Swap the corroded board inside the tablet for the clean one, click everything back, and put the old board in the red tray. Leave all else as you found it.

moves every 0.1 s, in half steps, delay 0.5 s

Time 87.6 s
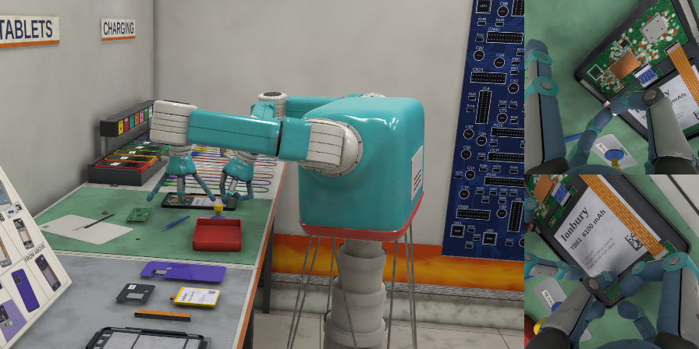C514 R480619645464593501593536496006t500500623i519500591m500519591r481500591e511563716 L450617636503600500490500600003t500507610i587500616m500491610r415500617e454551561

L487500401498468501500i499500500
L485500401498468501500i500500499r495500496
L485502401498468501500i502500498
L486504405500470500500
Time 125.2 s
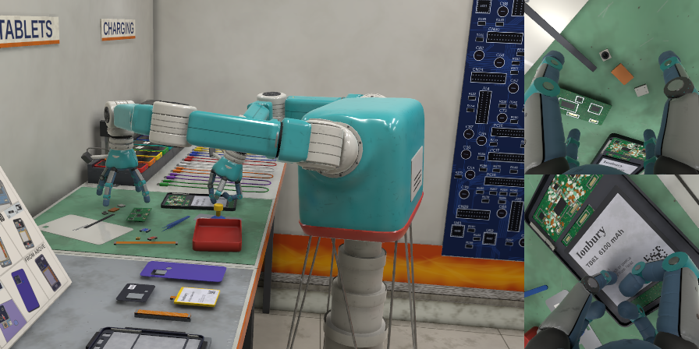C514 R473620644464593501593536496006t500500623i519500591m500519591r481500591e510563714 L416610627501600500405501532126t500570623i570500623m500430623r429500623e454551564

L583500488499470498500t500495500i489500500m500512500r511500500
L583498490500468500500t500493500i489500500m500512500r512500500
L583498490500468500500t500492500i488500500m500512500r512500500
L583500488499468498500t500491500i488500500m500512500r512500500
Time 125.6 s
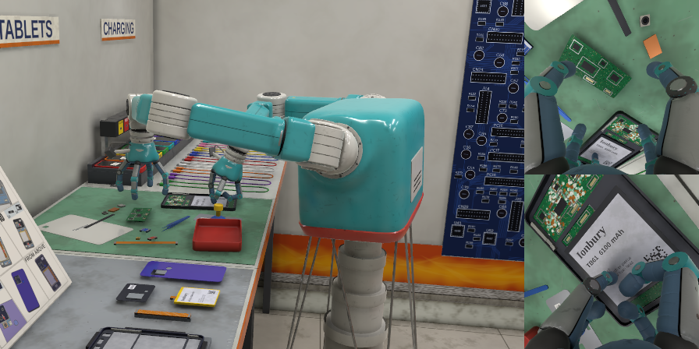C514 R473619644464593501593536496005t500500623i519500591m500519591r481500591e510563714 L432607624500600500400500508098t500557623i556500623m500445623r444500623e455545554

L581500489499468498500t500491500i488500500m500512500r512500500
L581498491499468498500t500490500i487500500m500511500r512500500
L579498490499468498500t500488500i494500500m500506500r506500500
L564500490499468498500t500488500i494500500m500504500r505500500
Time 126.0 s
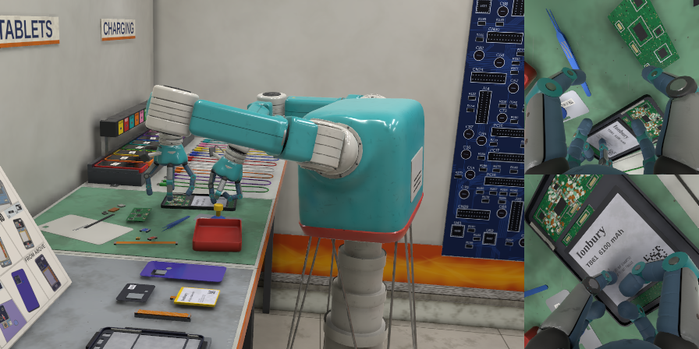C514 R473619644464593501593536496006t500500623i519500591m500519591r481500591e510563714 L451607621500600500401500485078t500550623i543500623m500458623r457500623e456542548

Rt500497502 L545500495500470500500t500493499i497500499m500502499
L523500498500482500500t500490497i482500494m500517494r517500494
L506498498t500496500i499500500m500501500r501500500
Lt500491498i488500496m500511496r512500496
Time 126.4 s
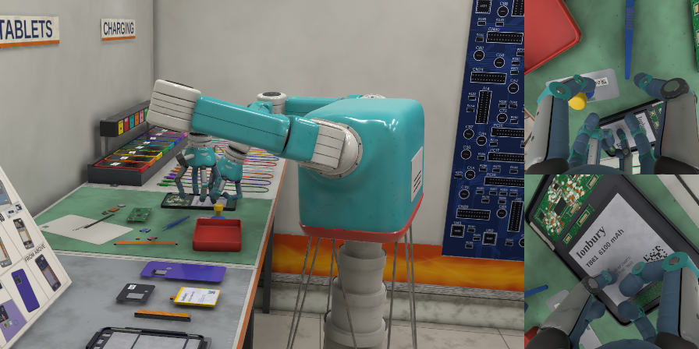C514 R473619644464593501593536496006t500500623i519500591m500519591r481500591e510563714 L469607618500600500408500462054t500539623i530500624m500471623r470500623e457540547

Rt500498502 L498498501t500482492i479500488m500520488r521500488
Lt500501501i506500502m500494502r495500502
Lm500489504r489500504
L498508501t500511505e499498503
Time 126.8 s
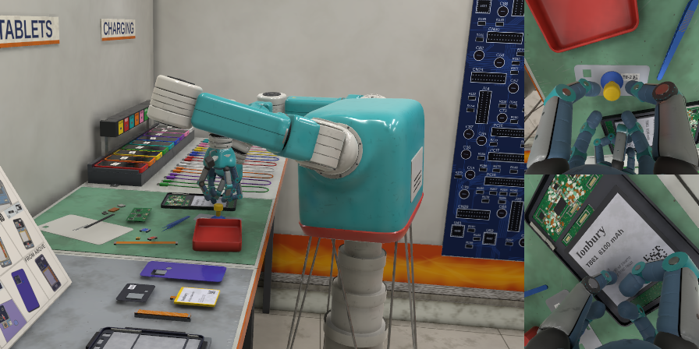C514 R473620644464593501593536496006t500500623i519500591m500519591r481500591e510563714 L478607617500600500416500446034t500527622i521500621m500479621r479500622e457539548

L496524501
L497532503t500496501i496500501m500503501r504500501
L498530501t500495500i495500500m500504501r505500500
L498518501t500495500i494500500
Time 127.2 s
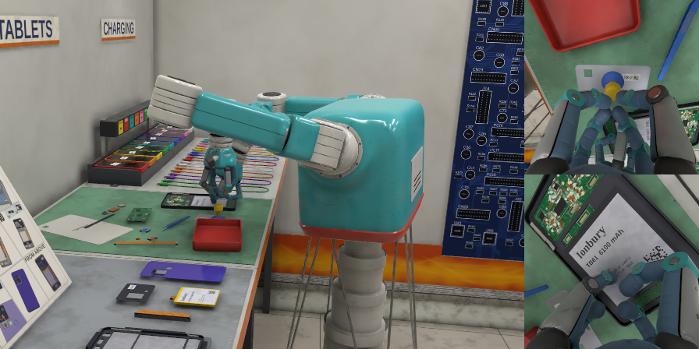C514 R473619644464593501593536496006t500500623i519500591m500519591r481500591e510563714 L478607617500600500415500447017t500518620i512500618m500488618r488500618e457539548

Rt500497502 L500510500t500494500i493500500m500505500r506500500
Lt500495500i494500500m500506500r505500500
L498500501t500495500i494500500m500506500r505500500
Lt500499499i498500499m500506499r501500499
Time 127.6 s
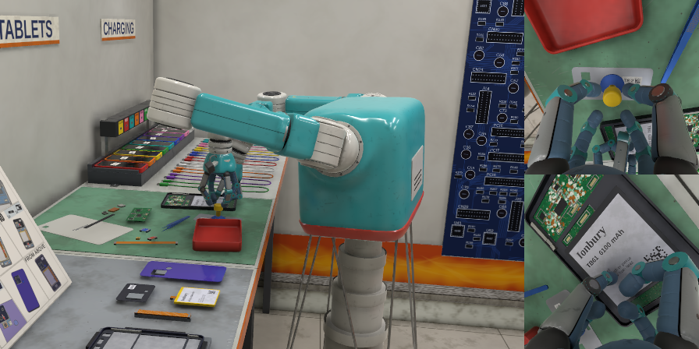C514 R473619644464593501593536496005t500501623i519500591m500519591r481500591e510563714 L477612617501600500415500447034t500524623i523500624m500477623r477500624e456541549

Lt500498499i496500498m500502499r503500499
Rt500496502 Lt500484491i476500486m500522487r523500487
Lt500471480i461500468m500537469r538500469
Lt500465470i455500451m500544453r545500452
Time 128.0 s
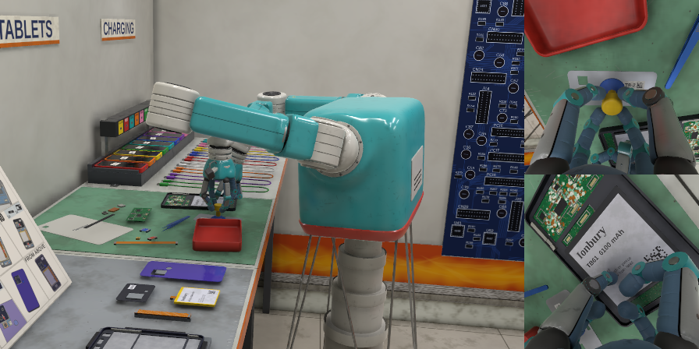C514 R473619644464593501593536496005t500501623i519500591m500519591r481500591e510563714 L477614617500600500415500447022t500518624i517500624m500482624r483500624e456542550

Lt500466471i456500453m500543454r543500454
Lt500467472i457500454m500542456r542500456
L500502500t500468473i459500456m500540458r541500457
Rt500497502 L499506498t500473480i463500465m500536467r537500466
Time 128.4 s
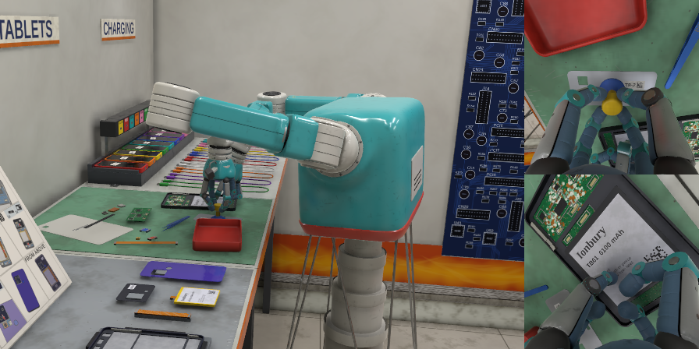C514 R473619644464593501593536496005t500500623i519500591m500519591r481500591e510563714 L477614617501600500415500447018t500516623i515500623m500485623r484500623e456542550

L499508498t500478485i467500473m500531475r532500474
L497508499
Rt500498502 L496510499499500490500t500475482i464500468m500535470r536500469
L494510500496500476500t500472478i461500462m500537464r539500463
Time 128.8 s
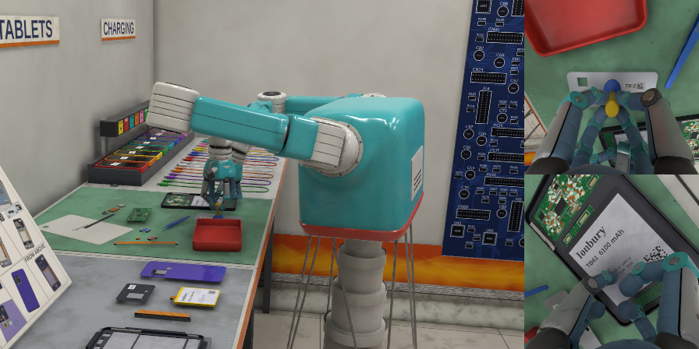C514 R473620644464593501593536496006t500500623i519500591m500519591r481500591e510563714 L477614617500600500415500447011t500513621i512500622m500488621r488500621e456542550

L492508501493500467500t500470475i459500456m500540458r541500458
L491508499491500463500
L491508499491500461500t500471476r540500459
Rt500498502 L492508501491500461500m500540457r540500460
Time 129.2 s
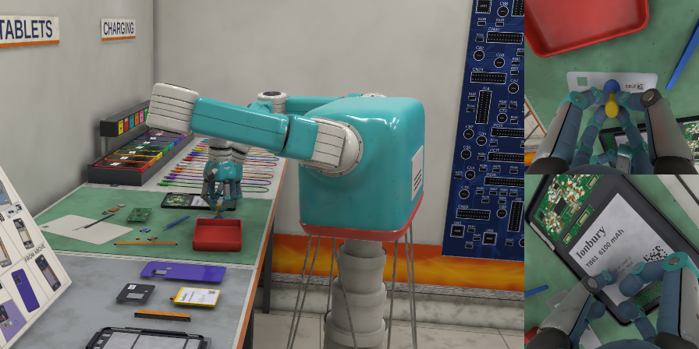C514 R473620644464593501593536496006t500500623i519500591m500519591r481500591e510563714 L477615617501600500415501447012t500513621i512500622m500488621r487500621e456543549

L489508499491500463500
L487508500493502462500t500472478i458500454m500541455r539500462
L485510501493502460500t500473479i457500452m500541454r538500463
L484510501491500461500
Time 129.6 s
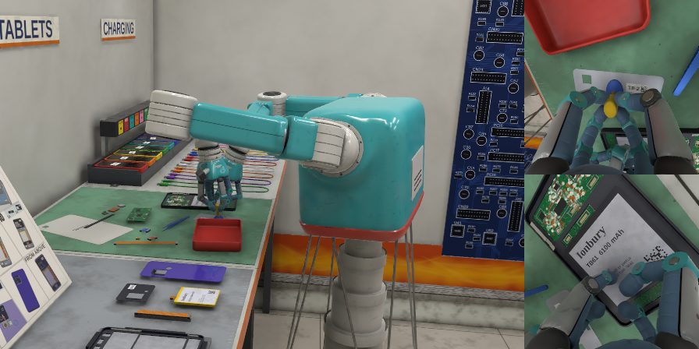C514 R473620644464593501593536496006t500500623i519500591m500519591r481500591e510563714 L477615617525597495418518446011t500512620i512500622m500488622r488500620e455548549

L482510502491500463500t500474481i457500450m500542452r538500464
L484510501491500461500
L489494499495500479500t500473478i458500451m500541454
Rt500497502 L497468499501500508500
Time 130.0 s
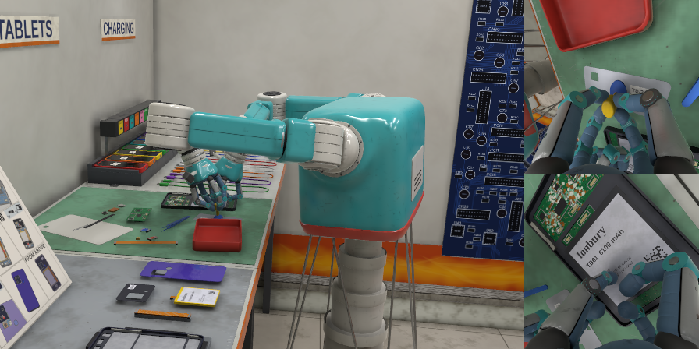C514 R473619644464593501593536496006t500500623i519500591m500519591r481500591e510563714 L476615618550586489425537445010t500510619i513500623m500486623r489500619e454555553

L502456499505500521500t500471477i458500452m500540455r540500461
hold
L498494501
Rt500497502
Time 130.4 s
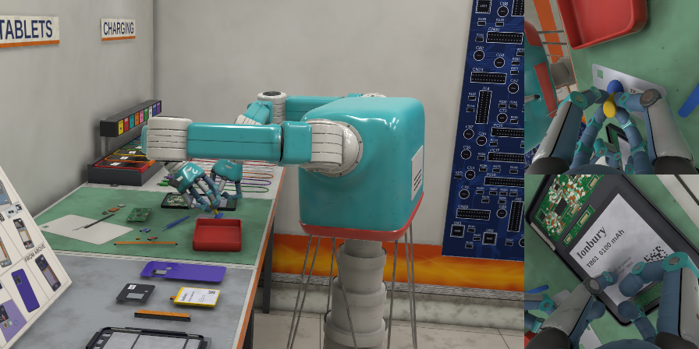C514 R473619644464593501593536496005t500501623i519500591m500519591r481500591e510563714 L472615618571569484437551441011t500512620i512500622m500488622r488500620e453561558

Rt500496502
L496498506503508501500
L489494512506520506500
L484492520510528509500
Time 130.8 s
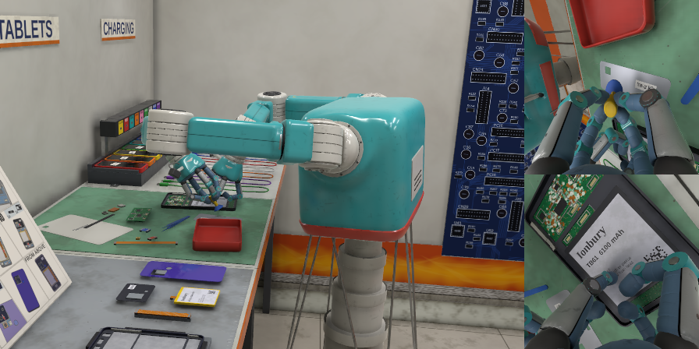C514 R473619644464593501593536496005t500501623i519500591m500519591r481500591e510563714 L473609618564575486433547443011t500512620i512500622m500488622r488500621e453555555

Rt500496503 L479494526511532509500
L477496531511532509500
L477496531511532509500
L476498529511532509500
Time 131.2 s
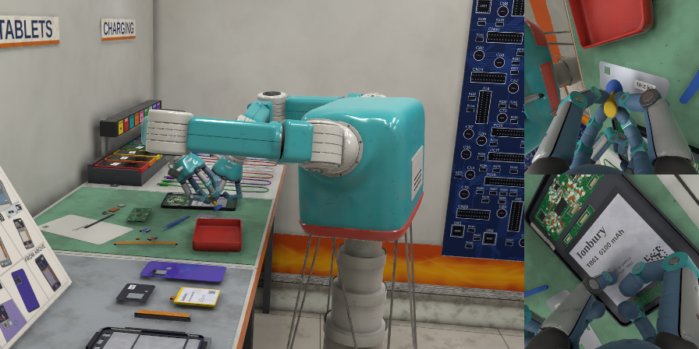C514 R473620644464593501593536496005t500500623i519500591m500519591r481500591e510563714 L472609619563576484430547446011t500512620i512500622m500488622r488500621e453555558

L476500529511532509500
L476498529511532509500t500472478m500540454r539499462
L475498532511532509500
L476498529511530509500
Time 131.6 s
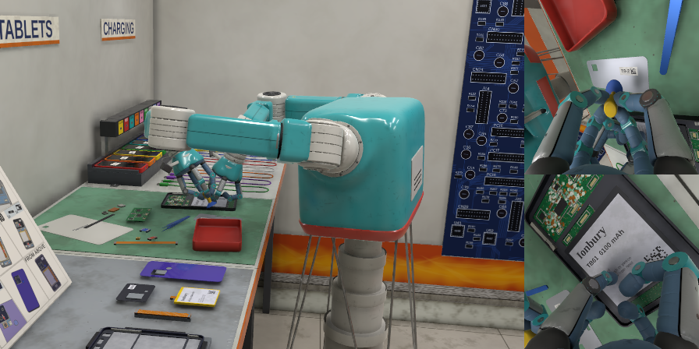C514 R473619644464593501593536496005t500501623i519500591m500519591r481500591e510563714 L467608625553582477416545469011t500512620i512500622m500488622r488500621e454554567

L476498529512530511500
Rt500495502 L476498529512532511500
L476500529511532509500
L476500529511532509500
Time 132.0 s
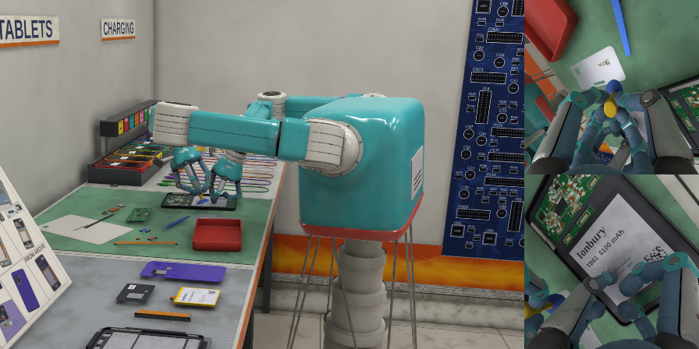C514 R473619644464593501593536496005t500501623i519500591m500519591r481500591e510563714 L462608631541587473409541495011t500512620i512500622m500488622r488500621e455554575

L476498529511532509500
Rt500497503 L477498531513530508500i458499451r539499463
L476498529513530508500
L476498527511532509500
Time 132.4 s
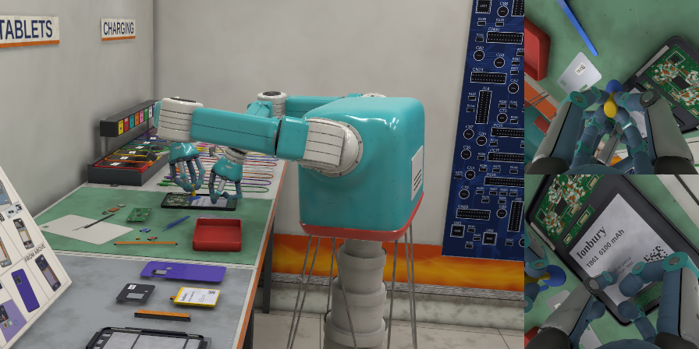C514 R473620644464593501593536496006t500500623i519500591m500519591r481500591e510563714 L457608638528592473408534520011t500512620i512500622m500488622r488500621e457553581

L476498529512532511500
L479500526512530511500
L484500520511530509500
L489498512509524507500
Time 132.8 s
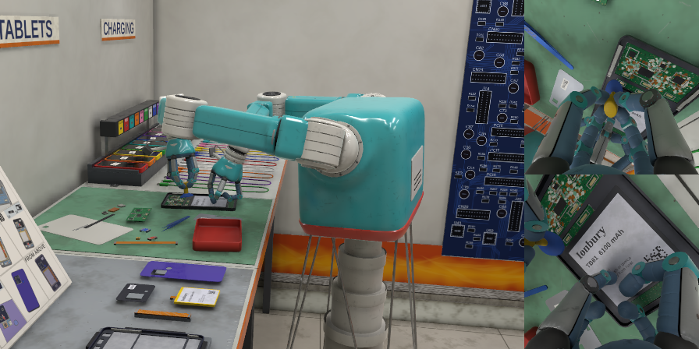C514 R473620644464593501593536496006t500500622i519500591m500519591r481500591e510563714 L451608645516596477414525545011t500512620i512500622m500488622r488500621e458552586

L495498504
hold
L500500500500500500500
hold
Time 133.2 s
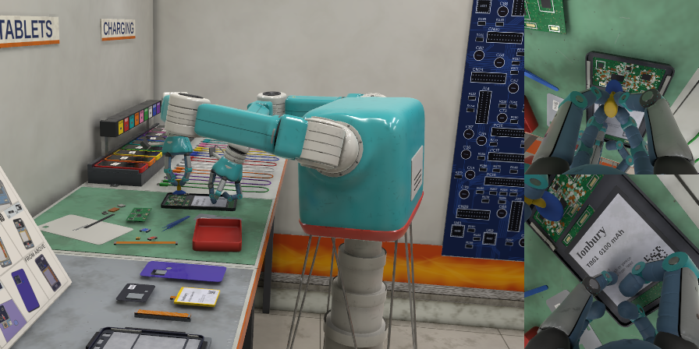C514 R473619644464593501593536496005t500500623i519500591m500519591r481500591e510563714 L447608651504598483426514566011t500512620i512500622m500488622r488500621e459551588

L497508499502500499500
L494524500504500499500t500472479i458499450m501540453r539499463
L494530500
L498526501
L500520500
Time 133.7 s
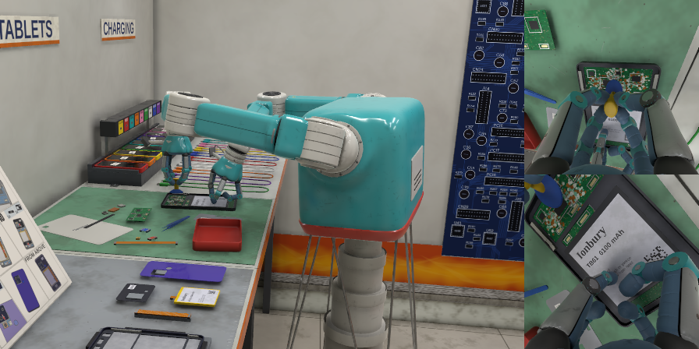C514 R473619644464593501593536496005t500500623i519500591m500519591r481500591e510563714 L446608652500599486431510572011t500512620i512500622m500488622r488500621e459551587

L500516500
L499512503496500499500
L498504507487500498500
L499498509485500499500
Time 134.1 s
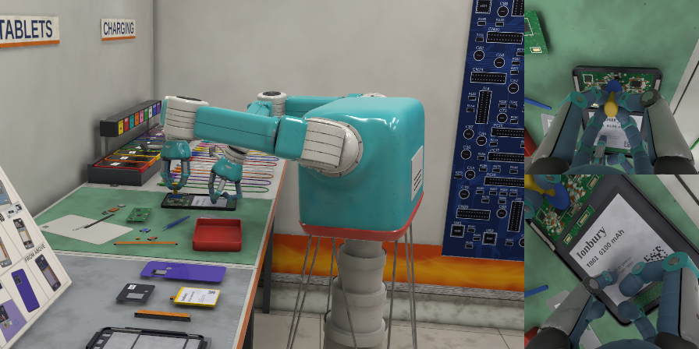C514 R473619644464593501593536496005t500501623i519500591m500519591r481500591e510563714 L445613652501599488431509572011t500512621i512500622m500488621r488500621e458554587

L498494507489500499500
L499488504494500500500
L499484503
L499482503
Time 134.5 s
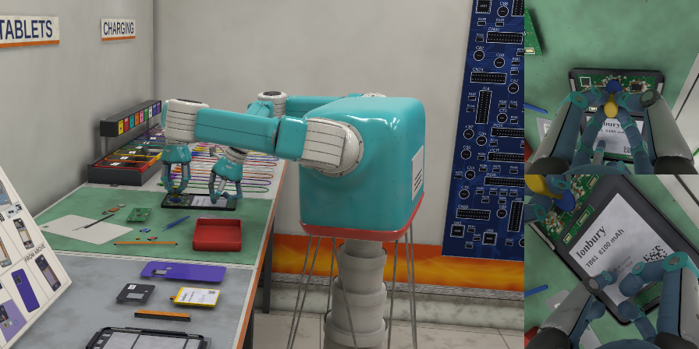C514 R473619644464593501593536496006t500500623i519500591m500519591r481500591e510563714 L445614652500599485431511572011t500512621i512500622m500488621r488500621e459554590

hold
hold
hold
L499492496509500501500t500473479i458499449m501541452r539499464
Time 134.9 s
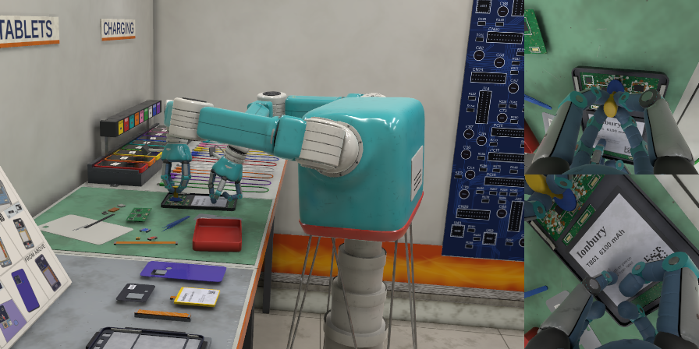C514 R473619645464593501593536496005t500501623i519500591m500519591r481500591e510563714 L445614652500598479431516571011t500512621i512500622m500488622r488500621e461554593

L497498492519500500500
L499498490521500499500
L499496490519498500500i458499449m501540452r539499463
Rt500496502 L500494494513500500500
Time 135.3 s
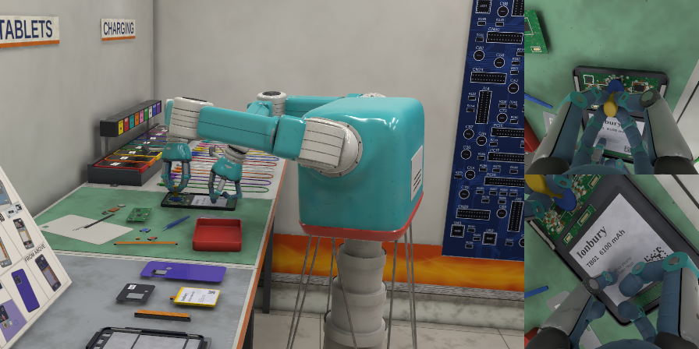C514 R472619645464593501593536496005t500501623i519500591m500519591r481500591e510563714 L445614653500598479432516571011t500512621i512500622m500488622r488500621e461554593

L501496496506500498500
L500494500
L498490501i458499450m501540454r540499463
Rt500497502
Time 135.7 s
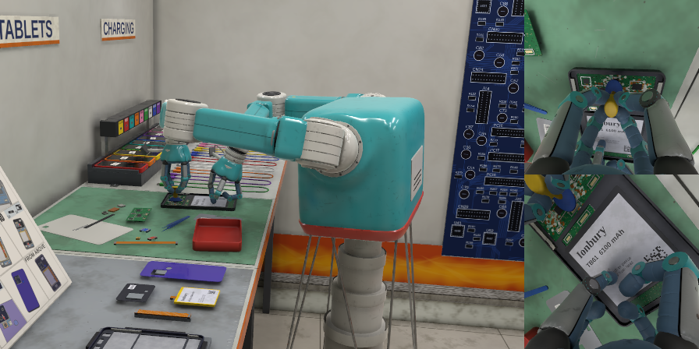C514 R473619644464593501593536496006t500500623i519500591m500519591r481500591e510563714 L445614652500600492432506573011t500512621i512500622m500488621r487500621e457554583

Rt500498502 L500496500
hold
hold
R503516503t500498502 L497486499
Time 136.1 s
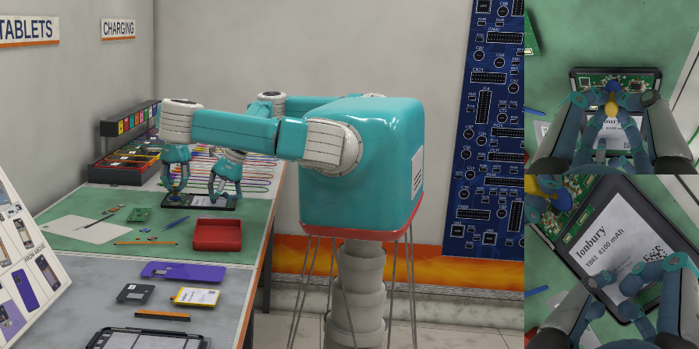C514 R473620644464593501593536496006t500499623i519500591m500519591r481500591e510563714 L445612651501600497431503573011t500512621i512500622m500488621r487500621e456554581

R503504503 L493476498
R503492503 L476482498498502501500
R503478503t500499501 L456494496496502501500
R501456504t500501500 L439500494494502502500i458499449m501540453r540499463
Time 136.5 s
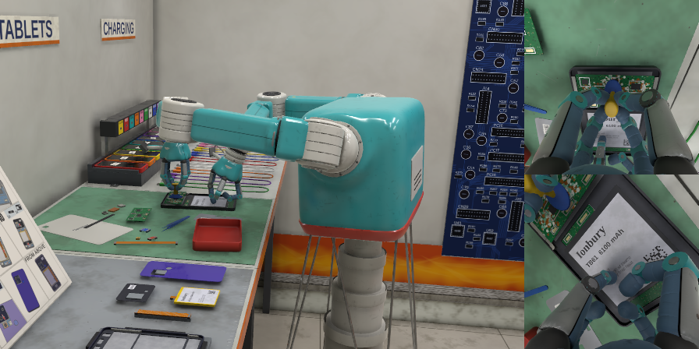C514 R473620644464593501593536496006t500500623i519500591m500519591r481500591e510563714 L445611651501600497431503573011t500512621i512500622m500488621r487500621e456553581

R502438506t500502499 L427502491492502503500
R503422516t500502498 L439508494492502503500
R505414532 L460514495494504502500
R508430554 L482518498
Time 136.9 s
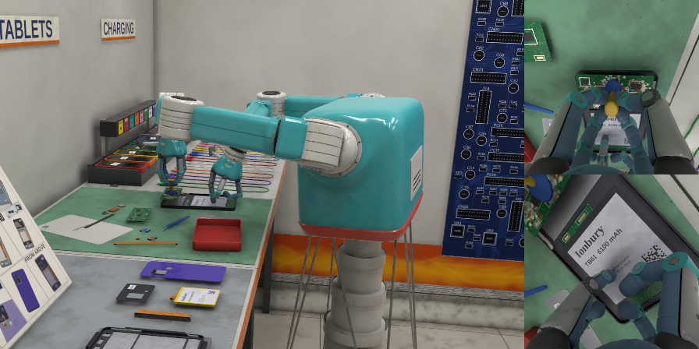C514 R473618645466594501594534496008t500498625i519500591m500519591r481500591e510561714 L439609651501600495432504573011t500512621i512500622m500488621r487500621e457552582

R509452575 L496520499499500503500
R510476590500498500500 L502518499
R510492596 L502512499
R511498598 L502508499
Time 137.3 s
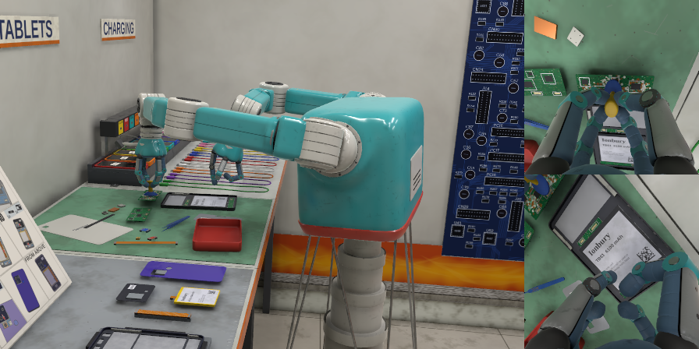C514 R473602649466594501594534496006t500500623i519500591m500519591r481500591e512552718 L426611649499599490433507574011t500512621i512500622m500488621r487500621e459554589

R511498598 L502508499502500499500
R511500598 L501508497515500499500
R509500594 L501508496529500498500
R507498576502498499500 L500508494535500498500
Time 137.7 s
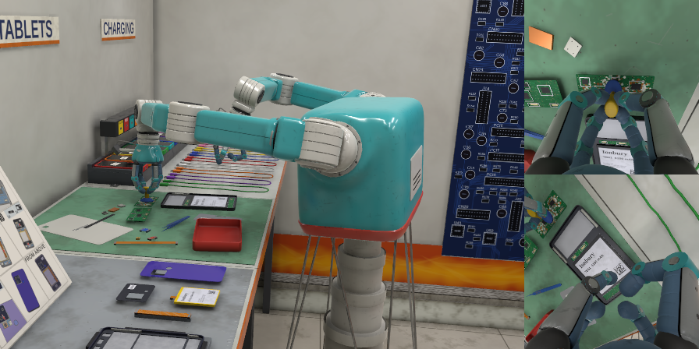C514 R475596668466594501594534497006t500500623i519500591m500519591r481500591e521550734 L425615649498599489433507574011t500512621i512500622m500488621r488500621e459556590

R504498556 L501508491535500498500
R502498529 L501508491537500498500i459499451m501539456r540499461
L501508489537498498500
L501508489537498498500t500470477i460499454m501538459r541499460
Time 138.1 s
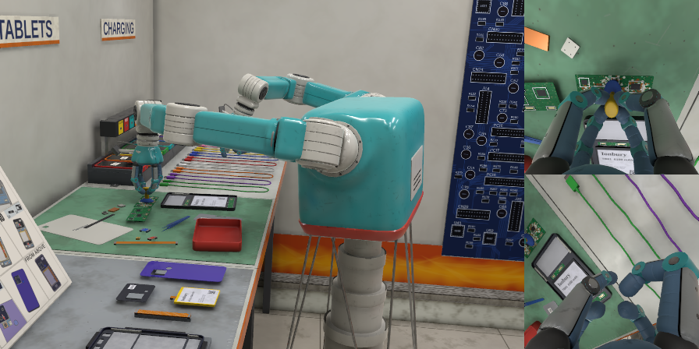C514 R477596689465594501594535497006t500500623i519500591m500519591r481500591e535551749 L425615649499600501433498575011t500512621i512500622m500488621r487500621e457557582

L501506489537500498500
L502506487537500498500t500469475i461499456m500537460r542499458
L501508485537500498500
L503510484537500498500t500468474i461500457m500537461
